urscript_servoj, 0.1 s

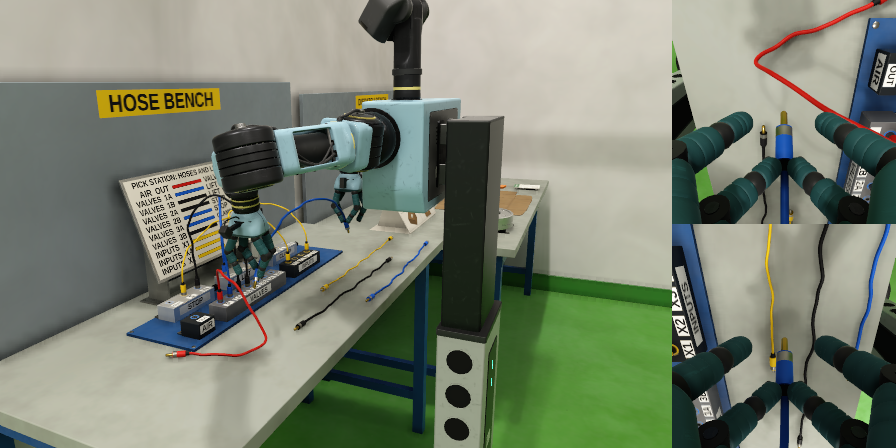R joints 99 85 -112 140 83 -76 -124, 318 -258 193, 0 10 -99, -100 0 0, 40, tips 19 -29 131, 19 28 131, -19 10 132, -19 -9 132. L joints 98 83 -112 140 83 -75 -124, 320 239 195, 0 -11 -99, 100 0 0, 40, tips 19 28 131, 19 -28 131, -19 -9 132, -19 10 133. Torso joints 834. Base. Camera -325 1144 574, 42 -87 -25, -90 -43 -2
servoj([1.7198, 1.4755, -1.9566, 2.4432, 1.4464, -1.3261, -2.1718]) # right
rq_move(163) # right
set_thumb([0.019, -0.029, 0.131]) # right
set_index([0.019, 0.028, 0.131]) # right
set_middle([-0.019, 0.010, 0.132]) # right
set_ring([-0.019, -0.009, 0.132]) # right
servoj([1.7148, 1.4526, -1.9563, 2.4370, 1.4545, -1.3031, -2.1604]) # left
rq_move(163) # left
set_thumb([0.019, 0.028, 0.131]) # left
set_index([0.019, -0.028, 0.131]) # left
set_middle([-0.019, -0.009, 0.132]) # left
set_ring([-0.019, 0.010, 0.133]) # left
set_torso([0.834])
set_base([0.000, 0.000, 0.0000])

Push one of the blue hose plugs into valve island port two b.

servoj([1.7202, 1.4725, -1.9562, 2.4449, 1.4458, -1.3270, -2.1673]) # right
set_middle([-0.019, -0.007, 0.124]) # right
set_ring([-0.019, 0.007, 0.124]) # right
servoj([1.7145, 1.4579, -1.9567, 2.4374, 1.4547, -1.3018, -2.1653]) # left
set_middle([-0.019, 0.003, 0.127]) # left
set_ring([-0.019, -0.005, 0.127]) # left
set_base([0.000, -0.001, 0.0002])
